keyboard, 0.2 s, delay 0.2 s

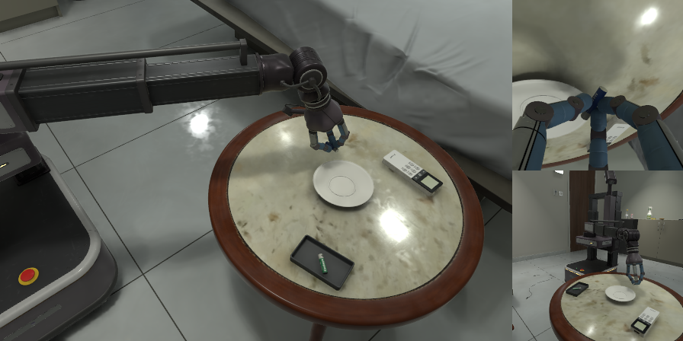R 199 665 677, 38 92 7, 75 -35 56, 5, tips 0 -16 147, 7 5 147, -6 5 146. Camera 1151, 0 75 66, 100 -1 0

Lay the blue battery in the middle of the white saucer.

> d6 f3 s26 e1 j2 x5 thumb 0 1 -1 index -1 -1 -1 middle 2 -2 -3
